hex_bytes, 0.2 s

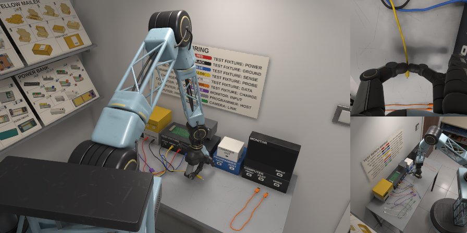R 118 930 992, 4 100 4, 63 -6 77, 0, tips 0 -14 158, 30 111 168, 0 7 160, -30 109 169. Base. Camera 975, 1 52 86, 100 -2 0

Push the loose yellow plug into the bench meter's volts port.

800800800800800800FFF80080180C8008008008008008008008347D8800800800
